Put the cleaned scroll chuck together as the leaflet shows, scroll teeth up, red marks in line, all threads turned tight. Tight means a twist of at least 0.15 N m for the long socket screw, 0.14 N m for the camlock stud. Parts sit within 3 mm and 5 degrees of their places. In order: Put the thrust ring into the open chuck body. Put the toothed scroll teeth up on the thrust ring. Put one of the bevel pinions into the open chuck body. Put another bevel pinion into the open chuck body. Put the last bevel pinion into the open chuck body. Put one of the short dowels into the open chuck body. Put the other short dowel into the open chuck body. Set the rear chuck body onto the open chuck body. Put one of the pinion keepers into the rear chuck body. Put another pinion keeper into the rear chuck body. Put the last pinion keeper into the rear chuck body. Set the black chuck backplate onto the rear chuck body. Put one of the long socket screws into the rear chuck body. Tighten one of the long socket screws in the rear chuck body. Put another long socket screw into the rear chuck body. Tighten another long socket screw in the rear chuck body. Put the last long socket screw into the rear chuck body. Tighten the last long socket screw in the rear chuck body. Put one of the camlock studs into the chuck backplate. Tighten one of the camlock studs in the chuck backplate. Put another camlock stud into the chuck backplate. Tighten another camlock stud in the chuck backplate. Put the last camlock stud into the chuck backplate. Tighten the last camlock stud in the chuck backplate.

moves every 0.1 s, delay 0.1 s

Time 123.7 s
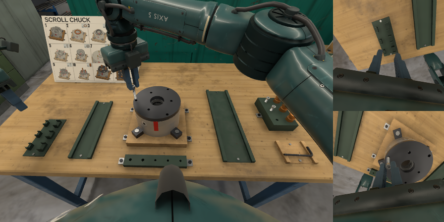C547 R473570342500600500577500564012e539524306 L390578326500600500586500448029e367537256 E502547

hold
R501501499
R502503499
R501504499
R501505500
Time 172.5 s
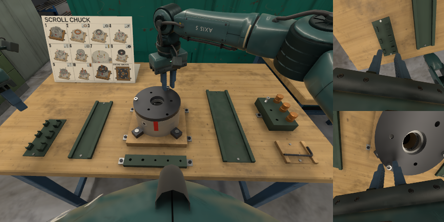C547 R500582356500600500423500437021e558526309 L390578326500600500586500448029e367537256 E502547

R500500500499443501500
R500501500500444501500
R500501500500443501500
R500500500500444500500
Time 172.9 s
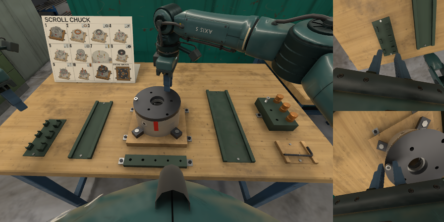C547 R500582356500600500494500400021e558528309 L390578326500600500586500448029e367537256 E502547

R500500500500443500500
R500500500500443500500
R500500500499443501500
R500500500499443501500
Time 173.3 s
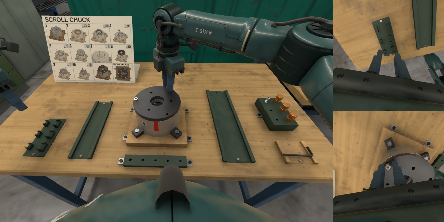C547 R500582356500600500570500429021e558529309 L390578326500600500586500448029e367537256 E502547

R500500500500443500500
R500500500500444500500
R500500500500444500500
R500500500500444501500
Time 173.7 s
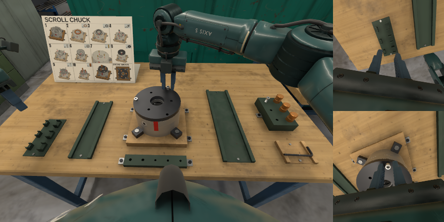C547 R500582356500600500599500514021e558530309 L390578326500600500586500448029e367537256 E502547

R500500500500447501500
R500500500500466500500
hold
R500500500500498500500
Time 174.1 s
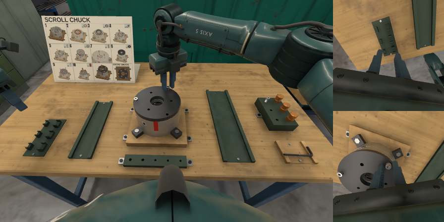C547 R500582356500600500585500552021e559530309 L390578326500600500586500448029e367537256 E502547

hold
hold
R500500500500510500480
R500500500500522499500
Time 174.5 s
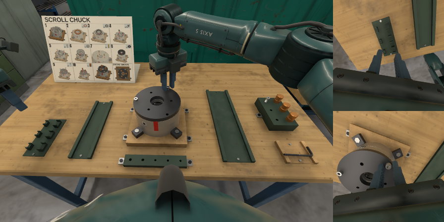C547 R500582356500600500590500544012e559530309 L390578326500600500586500448029e367537256 E502547

R500500500500537499500
R500500500500549500500e499494500
R500500500500555500500
R500500500500557499500
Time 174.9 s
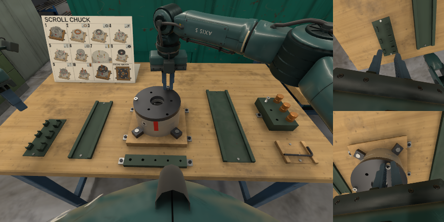C547 R500582356500600500597500474012e559528309 L390578326500600500586500448029e367537256 E502547

R501500500500557499500
R501500500500557499500
R501500500500556499500
R501500500501557499500
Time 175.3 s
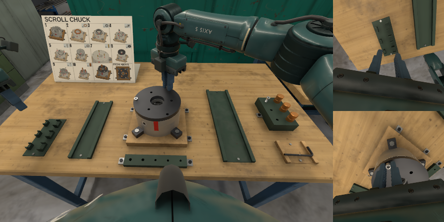C547 R500582356499600500555500416012e558528309 L390578326500600500586500448029e367537256 E502547

R501500500500556499500
R502500500500556499500
R502500499500557499500
R502500499500557499500
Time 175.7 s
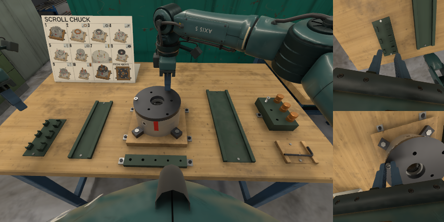C547 R500582356499600500476500403012e558527309 L390578326500600500586500448029e367537256 E502547

R502500499500558499500
R502500499500556499500
R501500499500557499500
R501500498499557499500
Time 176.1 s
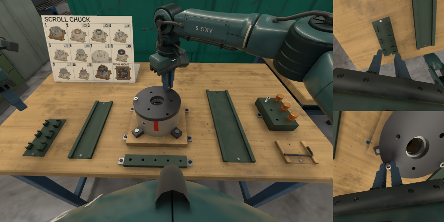C547 R500582357499600501412500452012e558526309 L390578326500600500586500448029e367537256 E502547

R501500498499557499500
R501500498499556499500
R501500498500556499500
R501500498500556499500
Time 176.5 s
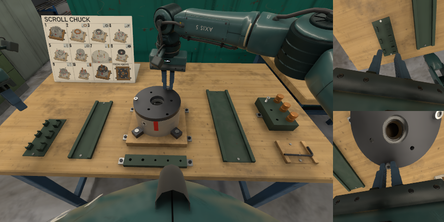C547 R500582357499600501406499533012e558524309 L390578326500600500586500448029e367537256 E502547

R500500498499556499500
R500501498499557499500e497494499
R500501498499556499500
R500501498500556499500
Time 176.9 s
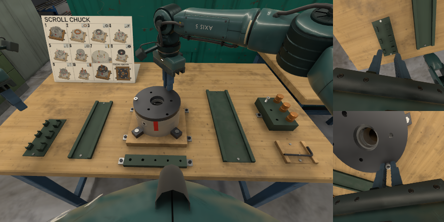C547 R500583357500600500461500592012e558523308 L390578326500600500586500448029e367537256 E502547

R500501499500556499500
R500501499499553500500
R500501499500533500500
R500500499500513500500
